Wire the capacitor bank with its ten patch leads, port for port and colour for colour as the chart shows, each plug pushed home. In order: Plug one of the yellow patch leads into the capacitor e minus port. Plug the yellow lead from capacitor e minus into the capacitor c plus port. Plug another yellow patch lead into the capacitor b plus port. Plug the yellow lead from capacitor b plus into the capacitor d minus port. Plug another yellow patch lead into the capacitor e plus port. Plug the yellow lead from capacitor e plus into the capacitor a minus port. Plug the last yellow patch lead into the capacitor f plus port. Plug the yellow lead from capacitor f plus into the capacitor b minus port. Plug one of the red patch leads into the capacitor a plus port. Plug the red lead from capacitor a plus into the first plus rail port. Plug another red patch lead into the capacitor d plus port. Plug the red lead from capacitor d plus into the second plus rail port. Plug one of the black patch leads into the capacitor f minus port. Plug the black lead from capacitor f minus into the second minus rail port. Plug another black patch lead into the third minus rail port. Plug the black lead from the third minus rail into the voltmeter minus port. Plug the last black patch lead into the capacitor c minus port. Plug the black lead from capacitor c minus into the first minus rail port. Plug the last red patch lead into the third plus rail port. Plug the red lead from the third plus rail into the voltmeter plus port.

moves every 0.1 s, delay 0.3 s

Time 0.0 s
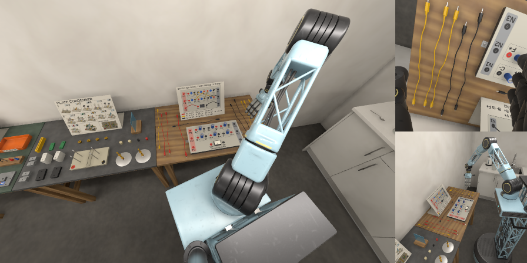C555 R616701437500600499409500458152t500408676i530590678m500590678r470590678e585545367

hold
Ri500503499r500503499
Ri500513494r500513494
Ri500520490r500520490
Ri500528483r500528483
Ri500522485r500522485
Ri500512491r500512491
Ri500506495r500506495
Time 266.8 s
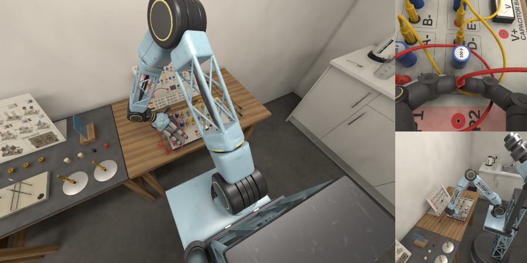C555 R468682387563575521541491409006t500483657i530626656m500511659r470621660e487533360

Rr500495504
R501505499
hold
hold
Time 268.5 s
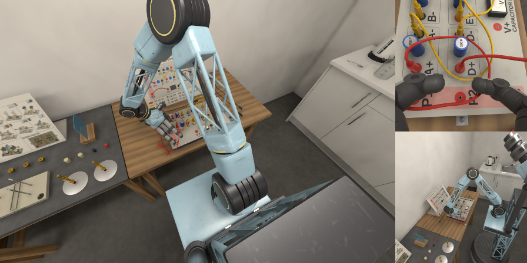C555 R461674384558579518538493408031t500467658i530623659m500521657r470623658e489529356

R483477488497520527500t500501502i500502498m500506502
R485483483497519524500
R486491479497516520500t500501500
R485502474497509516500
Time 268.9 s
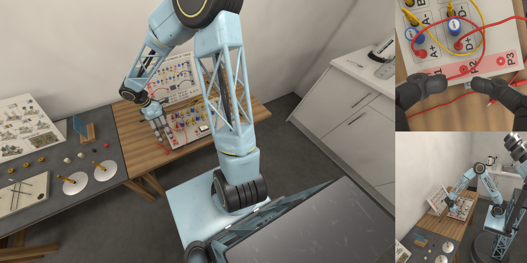C555 R452664381531595505516500401029t500470658i530624657m500522659r470625657e505518349

R484511470496503513500
R483518466496498510500
R484520467496496509500
R487517473496496507500
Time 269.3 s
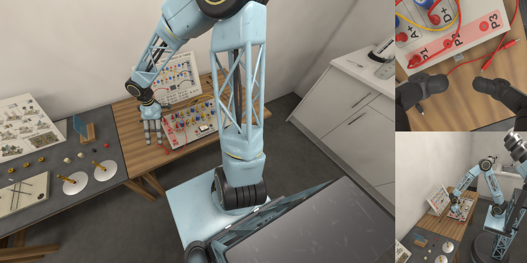C555 R445662372506600499497499400032t500471658i530625657m500526660r470625657e515510341

R492511482497498505500
R497506491
hold
R500500499
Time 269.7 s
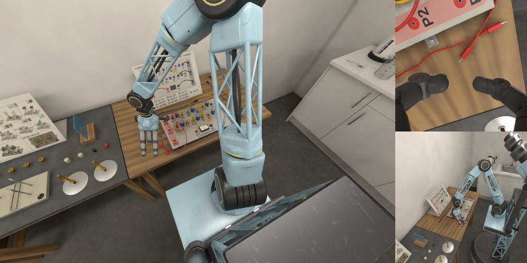C555 R439669360496600494502494400032t500471658i530625657m500526660r470625657e515512343

R500500500
R500502500t500499500m500501500
R502508499500499500500t500498500m500503500
R504516498
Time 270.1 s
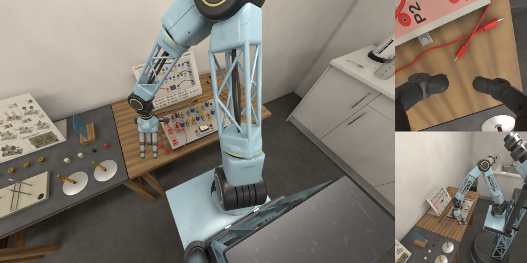C555 R438670358494600493502493400032t500471658i530625657m500526660r470625657e515512344

R507528497500499500500
R509537496500499500500
R506538496
R503532498
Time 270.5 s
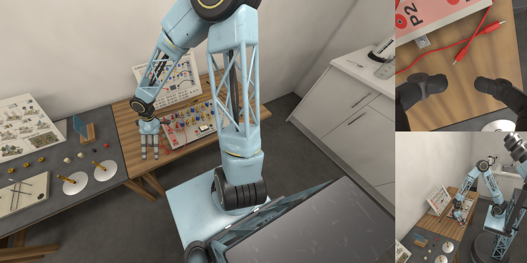C555 R439674358494600493503493400035t500470658i530625657m500528660r470625657e514514346

R501522499
R501514500
R500506500
hold
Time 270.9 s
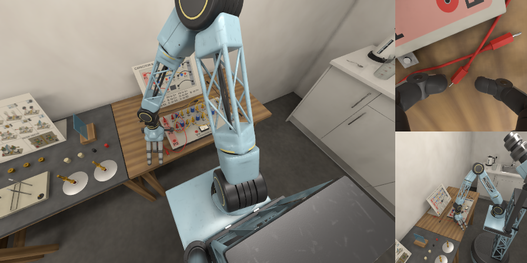C555 R442689356495600492504493400036t500469658i530625657m500529660r470625657e506520353

hold
Rt500503502m500496500
Rt500505502m500495500
R501502499t500505501m500495500
